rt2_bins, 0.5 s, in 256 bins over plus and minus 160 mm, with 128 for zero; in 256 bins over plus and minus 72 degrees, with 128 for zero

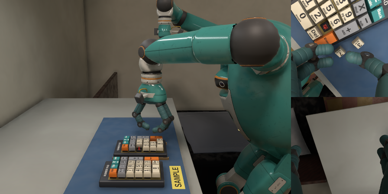R 392 -133 221, 0 0 -100, 0 100 0, 126, tips 0 -75 146, 12 74 147, -12 74 147. L 405 333 54, -1 1 -100, 90 -43 -1, 17, tips 0 18 130, 12 -17 131, -12 -16 131. Camera 337 1071 349, 11 -96 -25, -99 -12 -1

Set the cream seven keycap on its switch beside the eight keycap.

0 128 128 128 128 128 128 0 128 128 128 128 128 128 128 128 128 124 117 117 128 127 206 221 128 128 128 128 128 128 128 128 128
